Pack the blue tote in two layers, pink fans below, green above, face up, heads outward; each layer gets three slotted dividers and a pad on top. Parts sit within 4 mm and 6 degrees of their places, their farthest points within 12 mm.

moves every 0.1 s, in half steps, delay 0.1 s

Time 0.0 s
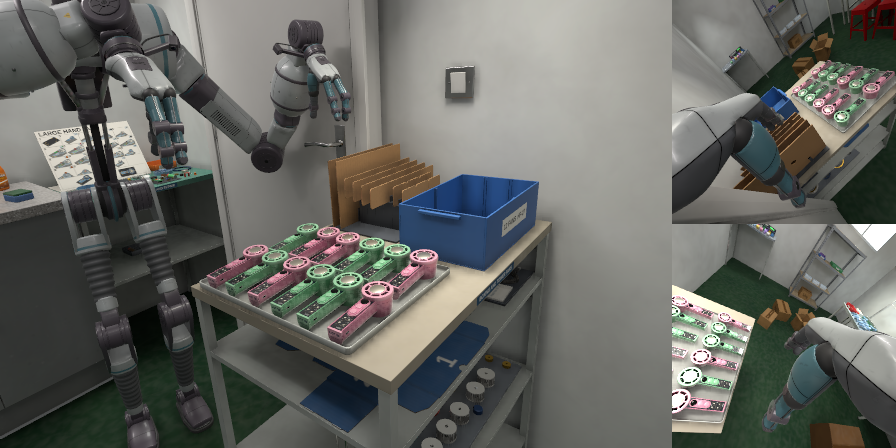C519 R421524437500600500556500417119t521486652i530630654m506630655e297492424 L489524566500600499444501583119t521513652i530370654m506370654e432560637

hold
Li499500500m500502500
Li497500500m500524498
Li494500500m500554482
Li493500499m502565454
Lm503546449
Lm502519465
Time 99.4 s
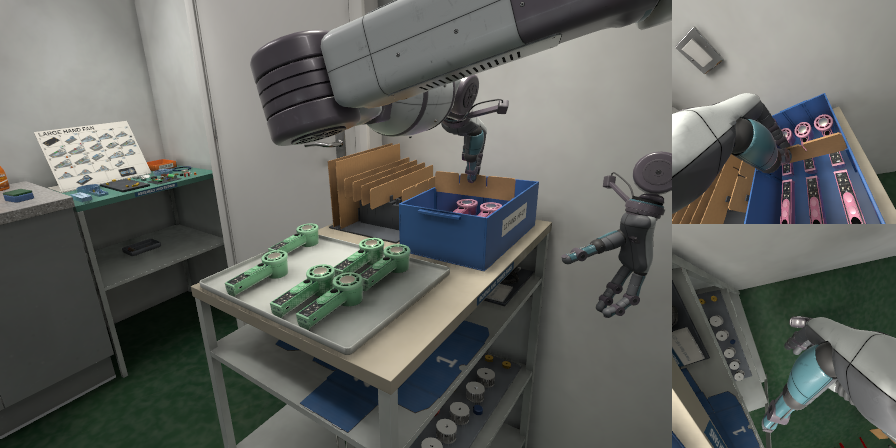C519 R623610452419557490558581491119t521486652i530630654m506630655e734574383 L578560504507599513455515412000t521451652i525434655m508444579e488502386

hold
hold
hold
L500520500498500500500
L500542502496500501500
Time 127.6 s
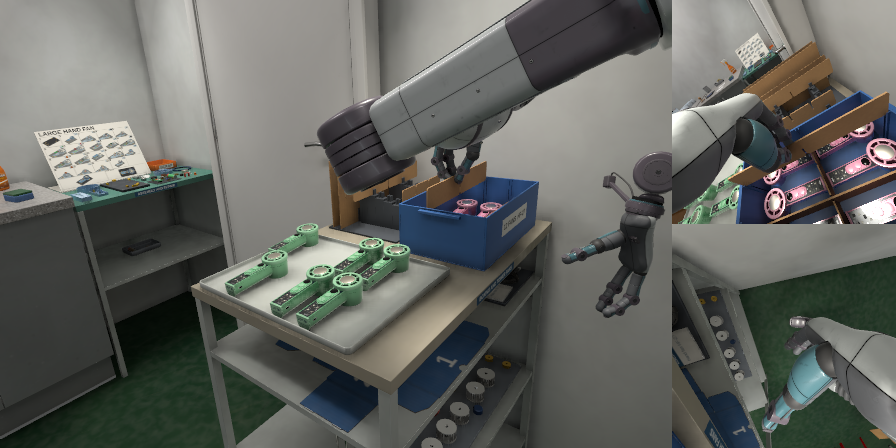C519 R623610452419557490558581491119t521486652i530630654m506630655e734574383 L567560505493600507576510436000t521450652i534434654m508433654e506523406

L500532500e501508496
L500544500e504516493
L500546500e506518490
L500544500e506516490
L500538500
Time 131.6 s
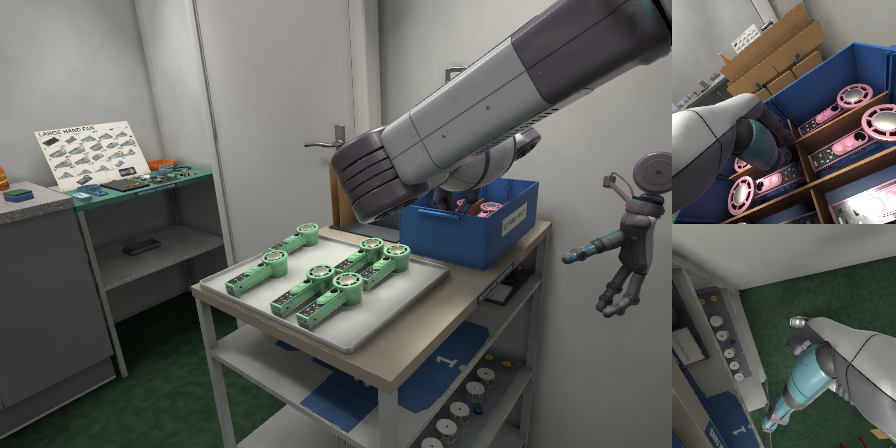C519 R623610452419557490558581491119t521486652i530630654m506630655e734574383 L568587505492599506577510437000t521451652i534434654m508433654e511533402

hold
hold
hold
Lt504473488i496516493m500512494
Lt502488496i498507498m500505498
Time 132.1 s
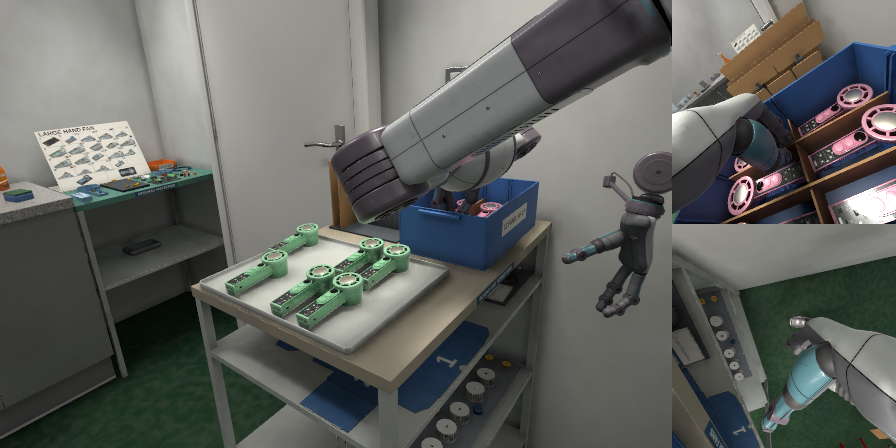C519 R623610452419557490558581491119t521486652i530630654m506630655e734574383 L568587505492599506577510437000t521451652i534434654m508433654e511533402

Lt500501500i501500500m499500500
Li500499500m499499500
hold
Lt500500499i500499500m500499500
L500500500t500501500i500499500m500499500
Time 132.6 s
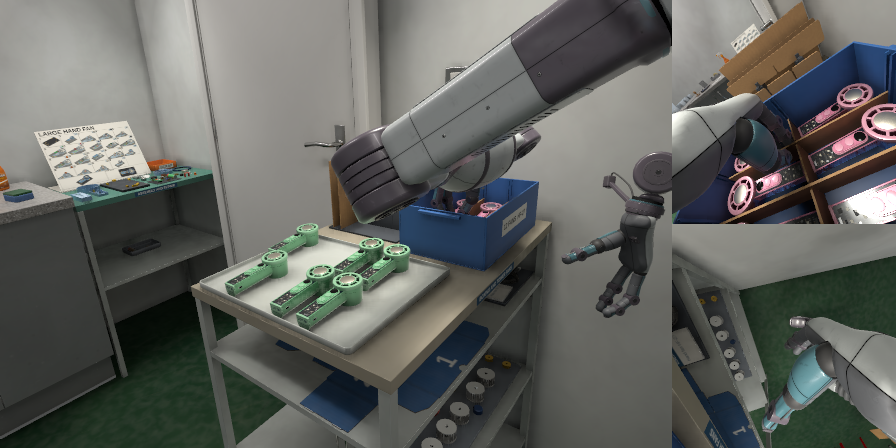C519 R623610452419557490558581491119t521486652i530630654m506630655e734574383 L568587505492599506577510436001t521453652i534432655m508431654e511533402

L500488500i500499499m500499499
L500470500t500501500
L500448500498500499500t500499500e490476511
L500432500495500495500t501500500i500498500e487468513
L499422502494500491500i500498501m500499501e487468513
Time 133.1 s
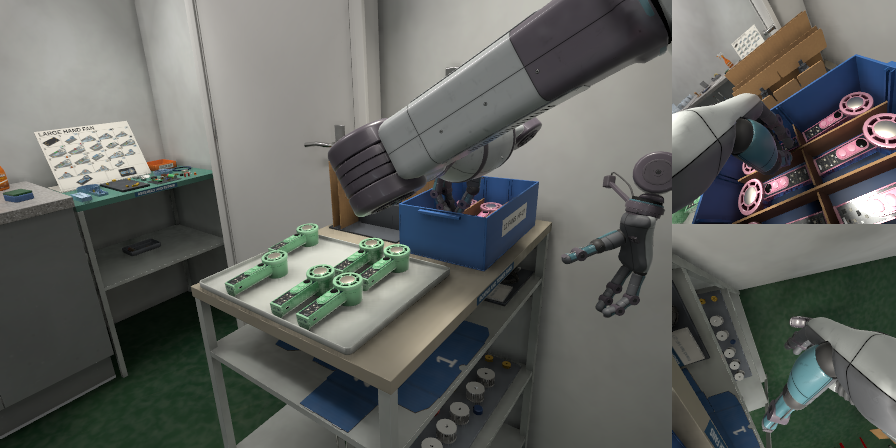C519 R623610452419557490558581491119t521486652i530630654m506630655e734574383 L568579505493600505577509436002t521454652i534431654m508430653e510531403

L499422502493500489500t500501501m501499501e487470513
L499434502494500491500t500501501e491474513
L498450500494500493500e494480510
L500472500t500501500
hold
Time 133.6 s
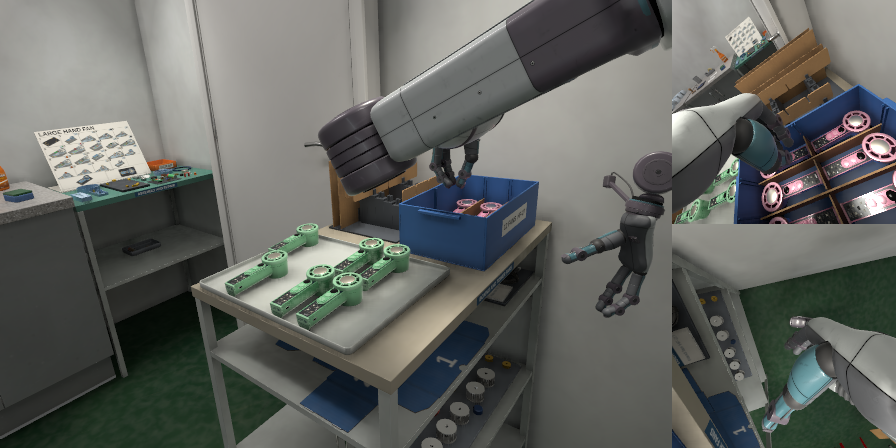C519 R623610452419557490558581491119t521486652i530630654m506630655e733574383 L567562505501600500577500436005t521455653i534429655m509429654e507524406

Lm500499500
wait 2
Lt500504501i500494502m500502499
Lt500519503i499476504m498513486
Lt500539503i497459503m498521463
Lt501544499i493454497m499514452
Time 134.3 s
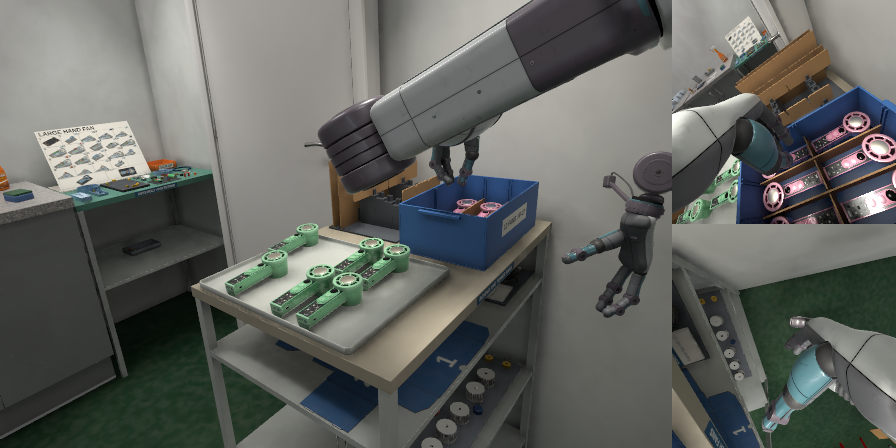C519 R623610452419557490558581491119t521486652i530630654m506630655e734574383 L567562505501600500577500436014t521462655i534420657m508434650e507523406

Lt501538495i490467493m501502457
hold
Li495491497
Lt500504499
hold
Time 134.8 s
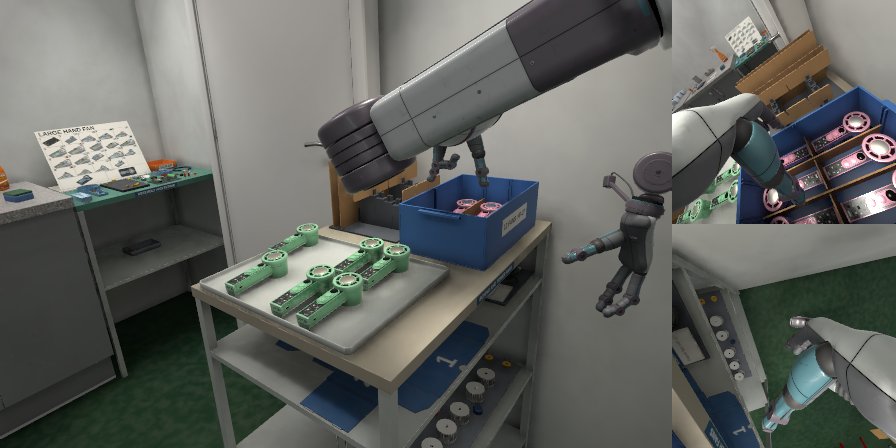C519 R623610452419557490558581491119t521486652i530630654m506630655e734574383 L568562505500600500577500436081t522512652i523375654m508446593e507523406

hold
hold
L499480502t500493502i500502501
L494458508500498500500t500490501i500505501
L478444528502496501500t500488501i500508501
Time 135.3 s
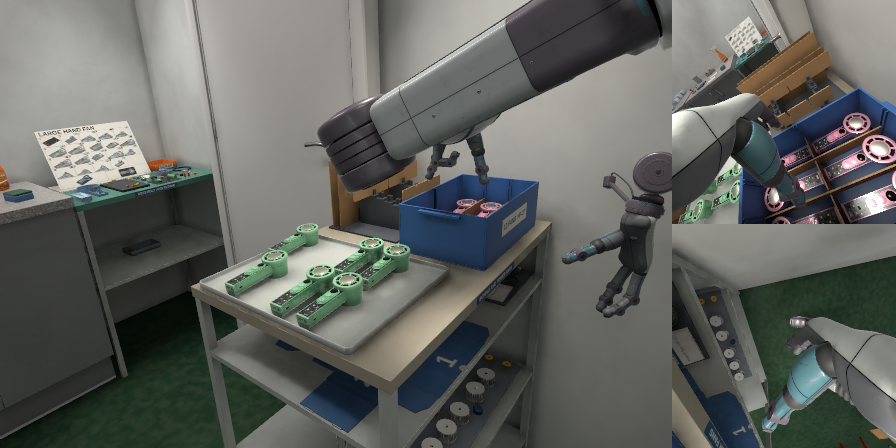C519 R623610452419557490558581491119t521486652i530630654m506630655e734574383 L567559506500600500577500436080t522510653i522373654m508446593e507523407

L462446548505494503500t499489500i499509500e495464524
L446454568505492505500t499489500i499509500e496460528
L437464581505492505500t500489500i500510500e503466528
L432476586507490504500t500489500i500510500e506472527
L430484587508490506500t500489500i500510500e509474529
